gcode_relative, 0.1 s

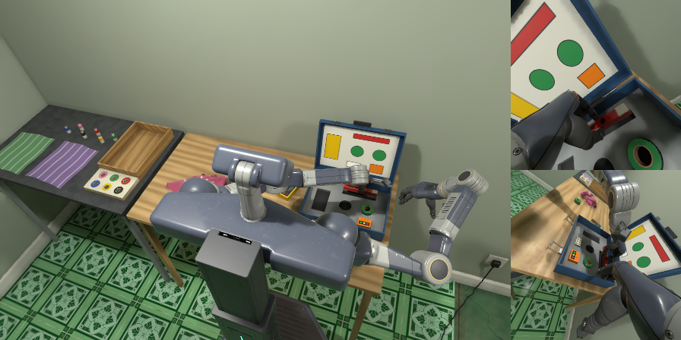R 450 -448 153, 0 0 -100, 28 96 0, 96, tips 15 -12 123, 21 106 124, 4 106 125, -13 107 122, -28 104 102. L 554 -235 71, 0 1 -100, -100 -2 0, 6, tips 15 -33 124, 15 -62 125, 7 -45 63, -11 -43 56, -22 -42 51. Base. Camera -428 -274 1250, 59 32 -74, 37 -92 -10

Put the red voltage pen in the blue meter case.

T2 G91 G1 X-0.2 Y-0.1 Z-5.3 A0.0 B0.0 C0.0 S0.0
